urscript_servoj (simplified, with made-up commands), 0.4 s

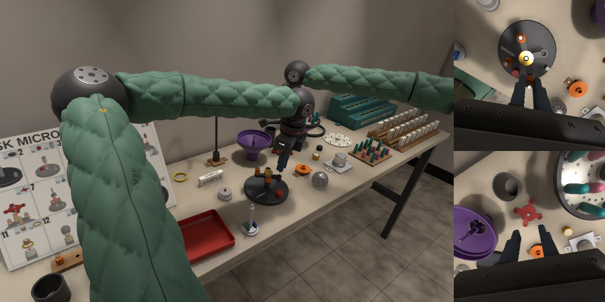R joints 107 40 -104 84 -77 88 -141, 897 -256 123, 0 0 -100, 6 -100 0, 33. L joints 111 16 -104 102 105 -81 122, 689 -121 109, 4 5 -100, 62 -78 -1, 14. Torso joints 462. Camera 104 273 587, 80 -28 -54, -32 -95 4
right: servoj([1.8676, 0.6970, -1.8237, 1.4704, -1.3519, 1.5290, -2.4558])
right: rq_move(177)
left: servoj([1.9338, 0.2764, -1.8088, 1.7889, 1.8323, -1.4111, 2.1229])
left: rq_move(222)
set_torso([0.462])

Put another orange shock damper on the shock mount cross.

right: servoj([1.8677, 0.6978, -1.8235, 1.4711, -1.3517, 1.5287, -2.4564])
left: servoj([1.9291, 0.2751, -1.8123, 1.7910, 1.8224, -1.4059, 2.1258])
left: rq_move(254)
